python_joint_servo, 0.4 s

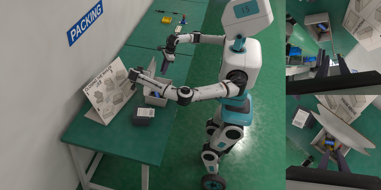R joints 77 16 -64 90 69 -102 38, 517 -28 209, 19 10 -98, 47 -88 0, 28. L joints 90 36 -83 51 142 -80 102, 605 127 303, -1 -85 -53, 100 -1 1, 32. Torso joints 387. Base. Camera 242 1422 1341, 21 -70 -68, -96 -28 0
right.servo_j([1.352, 0.277, -1.117, 1.567, 1.198, -1.784, 0.668])
right.gripper.move(0.028)
left.servo_j([1.573, 0.623, -1.456, 0.895, 2.483, -1.400, 1.781])
left.gripper.move(0.032)
torso.move(0.387)
base.move(0.000, 0.000, 0.000)

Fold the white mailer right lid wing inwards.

right.servo_j([1.491, 0.487, -1.089, 1.497, 1.443, -1.799, 0.073])
left.servo_j([1.573, 0.622, -1.456, 0.893, 2.482, -1.400, 1.780])
